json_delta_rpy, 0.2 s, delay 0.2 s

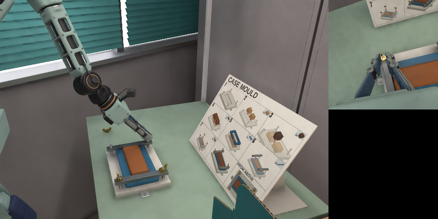R 534 112 76, 64 0 -77, 0 -100 0, 17. Base. Camera 341 -709 568, 28 86 -42, 95 -31 -1

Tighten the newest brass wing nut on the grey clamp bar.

{"arm": {"position": {"x": 0.5, "y": 0.1, "z": 0.4}, "rotation": {"roll": 0.2, "pitch": 0.5, "yaw": 0.0}, "grip": 0.22}}
